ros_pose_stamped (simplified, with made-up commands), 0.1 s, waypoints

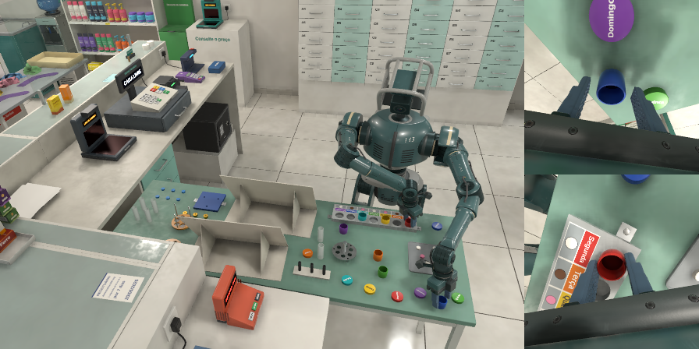R 272 133 39, -14 13 -98, 67 74 0, 37. L 651 302 33, 9 17 -98, -85 53 1, 58. Base. Camera 1739 147 1335, -72 -36 -60, -41 91 -6
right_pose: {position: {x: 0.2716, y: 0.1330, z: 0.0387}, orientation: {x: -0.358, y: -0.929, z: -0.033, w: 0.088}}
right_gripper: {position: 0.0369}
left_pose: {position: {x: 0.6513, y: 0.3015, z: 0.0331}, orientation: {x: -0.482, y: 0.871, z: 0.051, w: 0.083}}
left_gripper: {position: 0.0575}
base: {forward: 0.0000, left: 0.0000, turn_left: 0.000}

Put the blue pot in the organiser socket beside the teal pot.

right_pose: {position: {x: 0.2718, y: 0.1327, z: 0.0379}, orientation: {x: -0.358, y: -0.928, z: -0.034, w: 0.093}}
right_gripper: {position: 0.0310}
left_pose: {position: {x: 0.6514, y: 0.3020, z: 0.0334}, orientation: {x: -0.478, y: 0.873, z: 0.051, w: 0.083}}
left_gripper: {position: 0.0315}
base: {forward: 0.0001, left: 0.0006, turn_left: 0.000}
